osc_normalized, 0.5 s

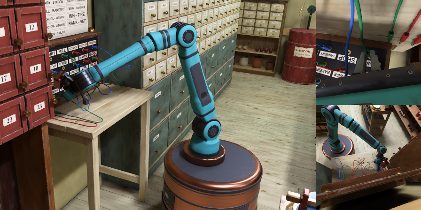R 693 502 75, 76 -25 -60, 1 93 -38, 12. Camera -354 1794 678, 35 -86 -36, -92 -39 4

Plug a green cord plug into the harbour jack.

[0.177, -0.005, 0.002, 0.000, 0.000, 0.000, 1.00]
